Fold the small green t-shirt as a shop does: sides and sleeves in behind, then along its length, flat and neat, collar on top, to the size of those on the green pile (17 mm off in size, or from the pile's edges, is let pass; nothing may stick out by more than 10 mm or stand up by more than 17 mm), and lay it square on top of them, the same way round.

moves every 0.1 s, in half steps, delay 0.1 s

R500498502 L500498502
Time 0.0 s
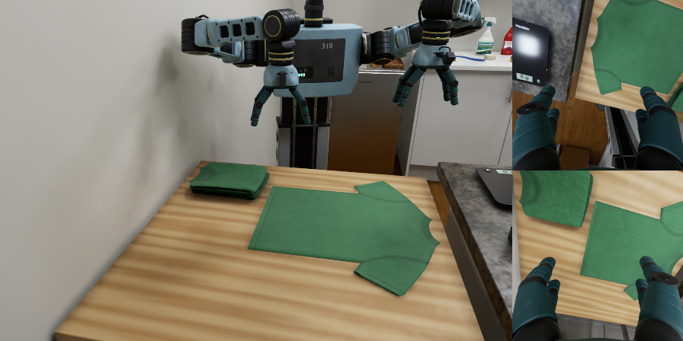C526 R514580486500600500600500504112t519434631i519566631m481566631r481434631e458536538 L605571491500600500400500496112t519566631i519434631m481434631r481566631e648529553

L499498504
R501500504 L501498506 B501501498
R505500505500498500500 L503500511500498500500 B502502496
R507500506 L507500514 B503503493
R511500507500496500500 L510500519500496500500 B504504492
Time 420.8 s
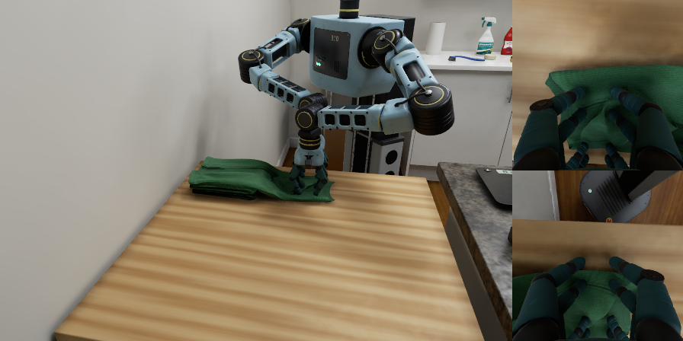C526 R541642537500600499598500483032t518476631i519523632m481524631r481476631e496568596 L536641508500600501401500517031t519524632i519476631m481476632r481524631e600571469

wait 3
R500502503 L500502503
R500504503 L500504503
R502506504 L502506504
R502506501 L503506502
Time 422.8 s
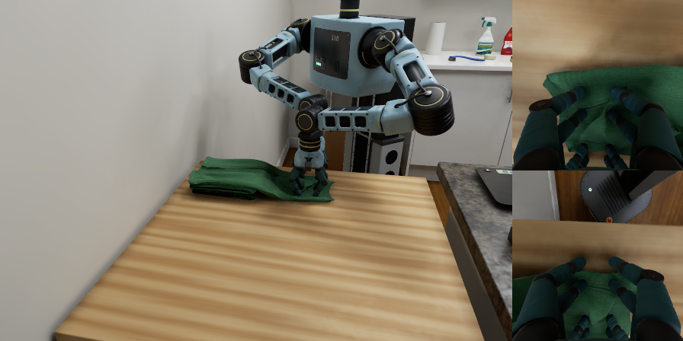C526 R541643537500600499598500483025t518479631i519520631m481522631r481477631e496569596 L536643508500600501401500517025t519521630i519480630m481481630r481520630e600571469

R495504504t500502501i500499501m500497501r500503501 L498504503t500484494i500524489m500524489r500475489
Rt500503500i500495499m500495499r500504499 L498502503i500515494m500518492r500481492
R496504505t500508498i500489497m500488497r500511497 L496504502t500490497i500513495r500482492
R495504504t500503499i500497499m500496499r500503499 L496504502t500489496i500514493m500519491r500481491
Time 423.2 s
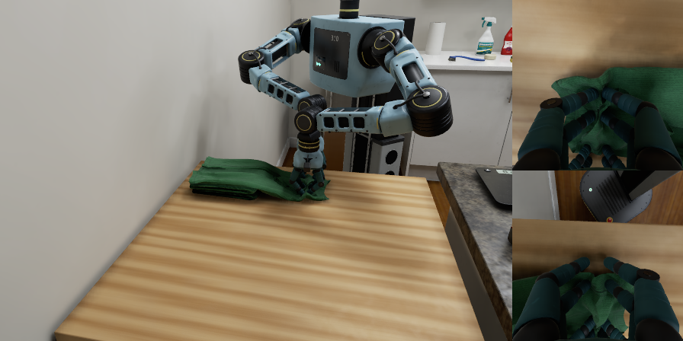C526 R540643537500600499598500483017t518482631i519515630m481518630r481482630e496569596 L535643508500600501401500517001t519512627i519494626m481491627r481510627e599572469

R495504504t500507498i500490497m500490497r500511497 L495504504i500515493m500520490r500480491
R493502502t500498501i500502501m500502501r500499501 L495504504t500488495i500516492m500521489r500479490
R493502502t500504499i500494498m500493498r500506498 L493506502
R493502502t500500502i500504503m500500502r500500502 Lt500487495m500522489
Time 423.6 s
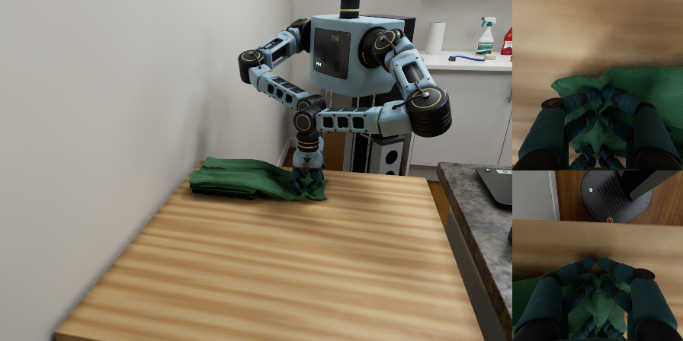C526 R540643537500600499598500483004t518488629i519508628m481512629r481488629e495569597 L535643508500600501401500517001t519512628i519494627m481490628r481509628e598572470

Ri500501503m500500502 L493506502i500517491r500479489
R495502504t500501502m500505502
R495504504t500504500i500498501r500502501 L493506502m500523488
R495504504t500505500i500496500 Lt500487494
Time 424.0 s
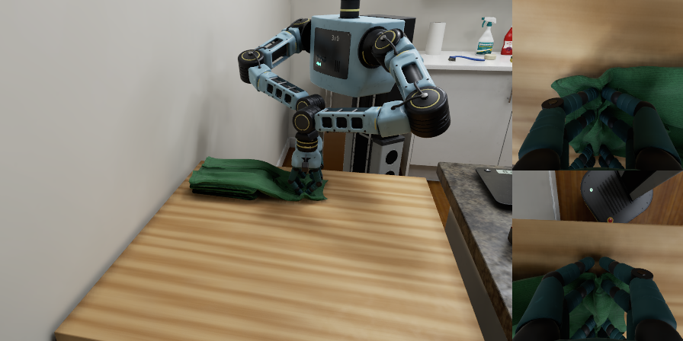C526 R539643537500600499598500483005t518489631i519510631m481513630r481489630e495569597 L534643508500600501401500517001t519511628i519494627m481490629r481509628e598573470

Rt500505500i500495500r500502501 L496504502
Rt500504500i500496500r500503501
Rt500505500i500495500m500502501
R500506503t500506500i500494500r500503501 L499506502
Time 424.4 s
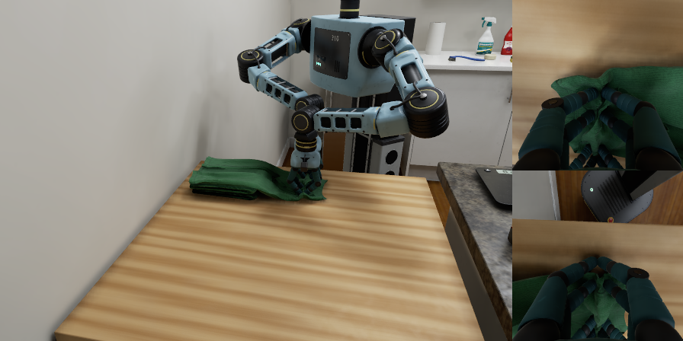C526 R538643537500600499598500482000t518493631i519507631m481515630r481491630e495569597 L533643508500600501401500517001t519511628i519494627m481490629r481509628e597573470

Rt500506499i500493499r500504500
Rt500506499r500505500
Rt500507497i500490496m500495499r500505498
Rt500513493i500481490m500486495r500514493
R502506501t500519489i500471482m500476489r500523486
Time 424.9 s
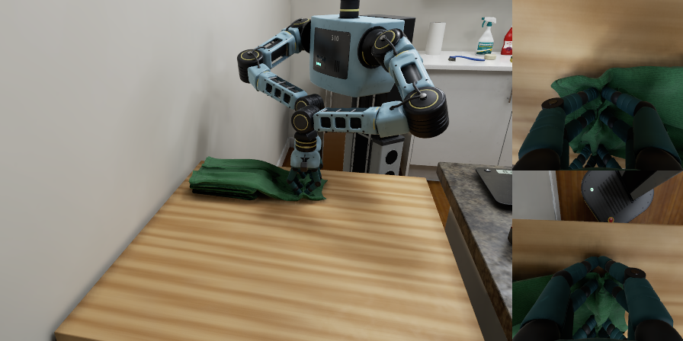C526 R538643537500600499598500482000t518495633i519507633m481516630r481494631e495569598 L533643508500600501402500517001t519511628i519494627m481490629r481509628e597573470

Rt500522487i500467478m500473486r500526483
L500504503
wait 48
R500500503 L499502502
R499496502 L500498500
R500492500 L498494499500502500500
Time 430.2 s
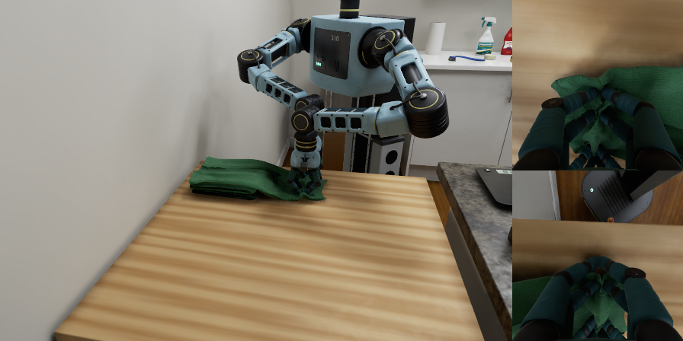C526 R538643537500600499598500482000t518497632i519506633m481513630r481495630e495568597 L533643508500600501401500517001t519511628i519494627m481490629r481509628e597573470

R500490500500502500500 L498490499r500478488
R501486498 L498486499
R502486497 L500484497500502500500i500518490
R502486494500502500500 L499486494
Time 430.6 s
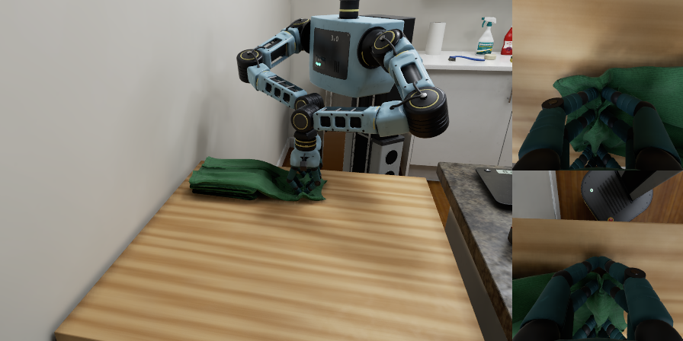C526 R538641537500600499598500482000t518497632i519506633m481513630r481495630e494568597 L533642508500600501402500518001t519511628i519494627m481491629r481509629e598572469

R502488491 L502486491500504500500
R502488487500502500500 L501488488
R505490484500502500500 L501490486
R505492484 L500492483497502500500
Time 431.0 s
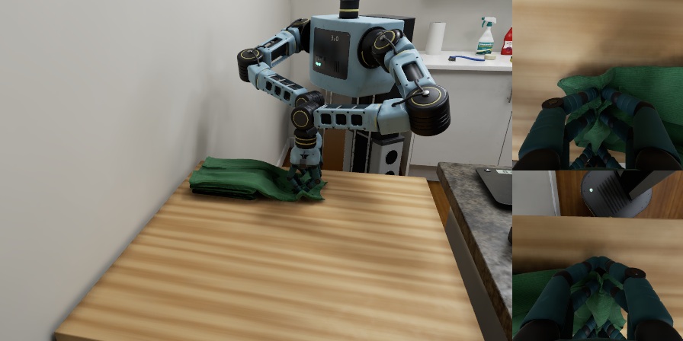C526 R538640535500600499598500481000t518497632i519506633m481513630r481495630e495567596 L533640506501600501402500520001t519511628i519494627m481491629r481509629e598571469

R505492484500504500500 L502492484
R506494485 L504492485500502500500
R508494489 L504494488500502500500
R510496490 L506496489500502500500
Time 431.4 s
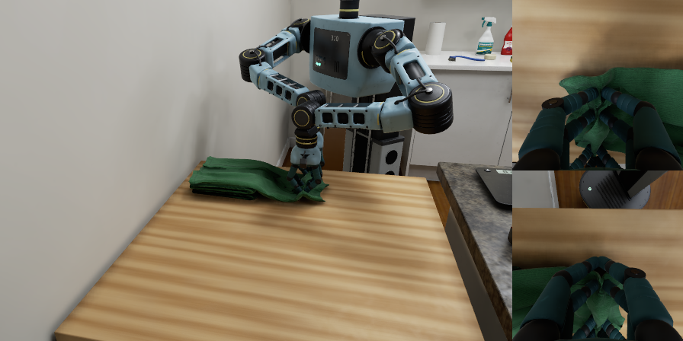C526 R539638532500600500598500479000t518497632i519506633m481513630r481495630e497567594 L533638503501600501402500521001t519511628i519494627m481491629r481509629e600569468

R513496492497502500500 L509496492
R512498494 L510496493500502500500
R511498496 L512498494500502500500
L508498496
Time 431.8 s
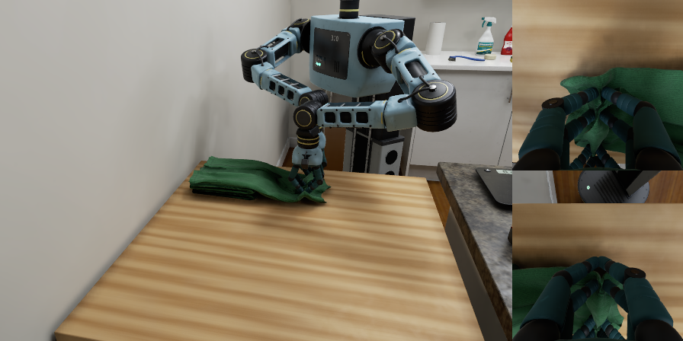C526 R541638530500600499598500478000t518497632i519506633m481513630r481495630e499567593 L534638501500600501402500522001t519511628i519494627m481491629r481509629e602568468

hold
hold
hold
L506498502
R503496502 L510496503
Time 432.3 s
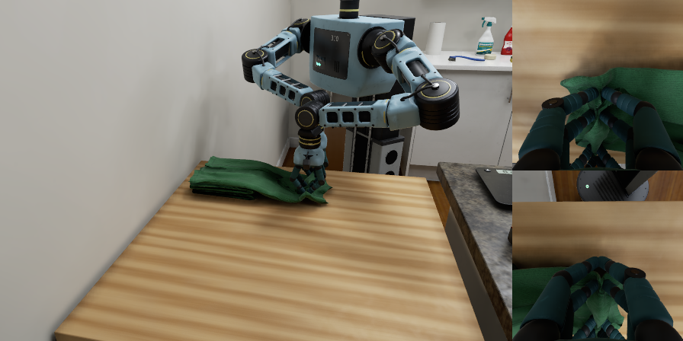C526 R541638530500600499598500478000t518497632i519506633m481513630r481495630e499567592 L535638501501600501402500522001t519511628i519494627m481491629r481509629e602567468

R502494504 L512492501
R502490504 L509488502
R499484504 L506482502
R498476503 L500474503
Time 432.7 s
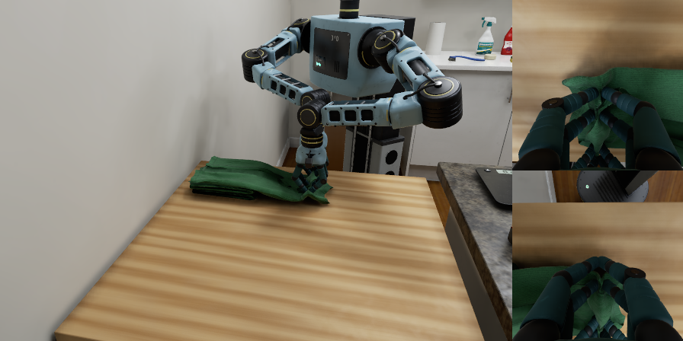C526 R542637530500600499598500478000t518497632i519506633m481513630r481495630e499566592 L536636501500600501402500522001t519511628i519494627m481491629r481509629e604566468

R496466505 L496464505
R494456505 L494456505
R492450507 L491450506
R490446507 L490446507
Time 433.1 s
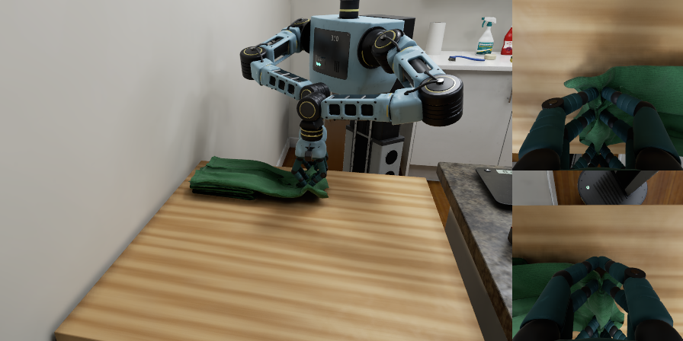C526 R541631530500600499598500478000t518497632i519506633m481513630r481495630e497564593 L536630501500600501402500522001t519511628i519494627m481491629r481509629e603564467

R487446508502500501500 L484446508
R484446508 L480444510
R476446509 L473446510
R470446510 L467444510
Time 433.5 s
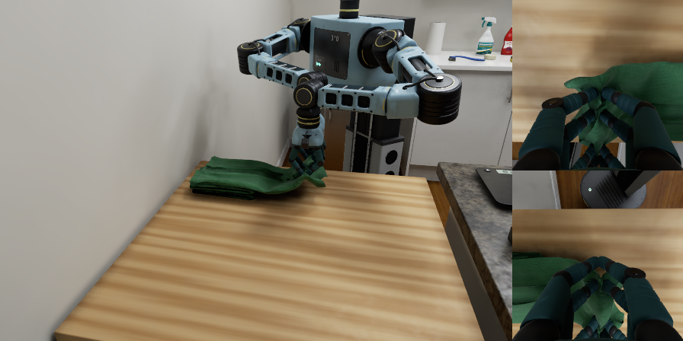C526 R538622531500600499598500478000t518497632i519506633m481513630r481495630e495560594 L533622502500600501402500522001t519511628i519494627m481491629r481509629e600564467

R464446511 L462446514
R462448514 L459448514
R459452514 L456452515
R456456515 L454456515
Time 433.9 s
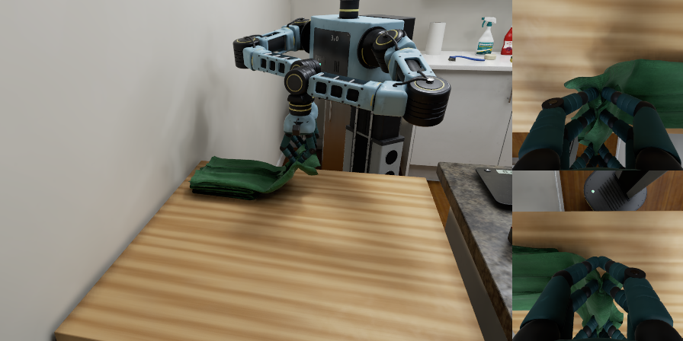C526 R532614533500600499598500478000t518497632i519506633m481513630r481495630e491556598 L526613504501600501402500522001t519511628i519494627m481491629r481509629e593565467

R456458515 L451458516
R451460516 L448460516499500502500
R451464516 L448464516
R448468516 L448470516
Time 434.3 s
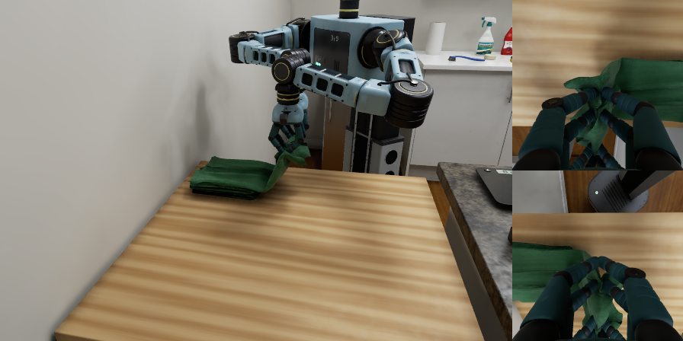C526 R524607535500600499598500478000t518497632i519506633m481513630r481495630e487553602 L518607506501600501402500522001t519511628i519494627m481491629r481509629e583566469

R448474516 L448476516e442494514
R448478516 L448480516e442484514
R450484517 L448482516e446478512
R448486516 L448484516e446482515
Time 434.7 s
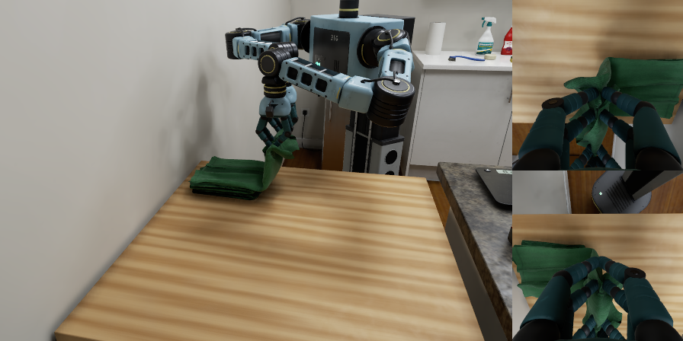C526 R516604537500600499598500478000t518497632i519506633m481513630r481495630e484551607 L509604508501600501402500522001t519511628i519494627m481491629r481509629e574565471

R449488514 L446488515
R452490514 L449490514
R464494511 L464494511
L481496508
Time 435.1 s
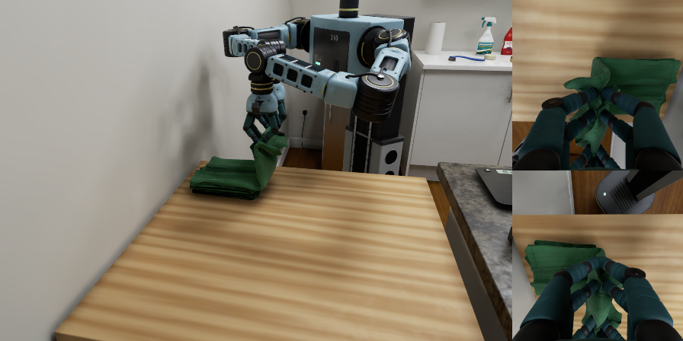C526 R509602538500600499598500478000t518497632i519506633m481513630r481495630e483550610 L502602510501600501402501522001t519511628i519494627m481491629r481509629e568564473

hold
hold
hold
hold
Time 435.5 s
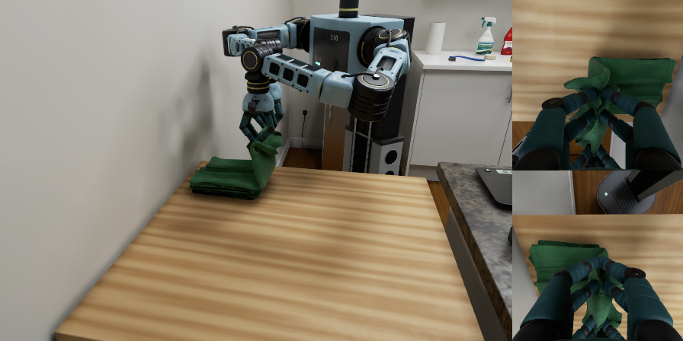C526 R507602539500600499598500478000t518497632i519506633m481513630r481495630e482550611 L500602510500600501402500522001t519511628i519494627m481491629r481509629e566563474

hold
hold
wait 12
R484504508 L484502505
R469508512 L468508509
